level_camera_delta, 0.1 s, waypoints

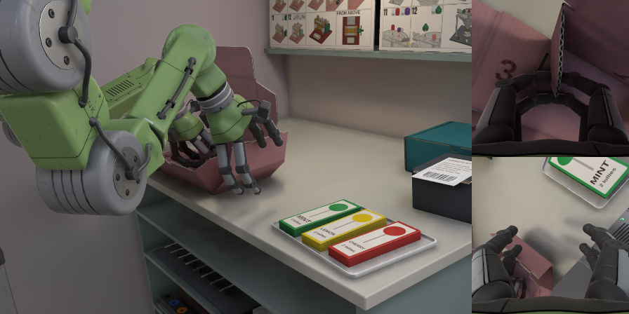R 7 299 924, 37 87 32, -43 46 -78, 104, tips 18 -60 147, 18 60 147, -18 60 147, -18 -60 147. L -132 388 1242, 24 94 25, 86 -9 -50, 0, tips 19 9 131, 18 -5 132, -18 -3 127, -18 8 127. Base. Camera 1273, -3 29 96, 99 12 0

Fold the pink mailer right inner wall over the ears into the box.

R471510506500506506501t500499499i500500500m500500500r500500500 L497517496500500499500t500487491i500520484m500516490r500481489 B500500500
